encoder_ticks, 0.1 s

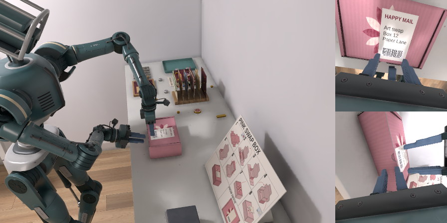R joints 53 -4 -114 85 -19 -77 20, 424 155 64, 87 33 -37, 37 7 93, 19. L joints 96 35 -123 95 91 -60 71, 472 181 103, 2 1 -100, 21 -98 0, 54. Torso joints 467. Base. Camera 752 -1007 1027, -14 82 -56, 99 13 -6
2655,2000,755,3013,1836,1177,2271,19,3141,2443,650,3132,3089,1365,2856,54,467,0,0,2048

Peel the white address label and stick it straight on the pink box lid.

2672,2067,753,3110,1825,1146,2259,59,3194,2516,663,3181,3112,1317,2817,60,467,0,0,2048
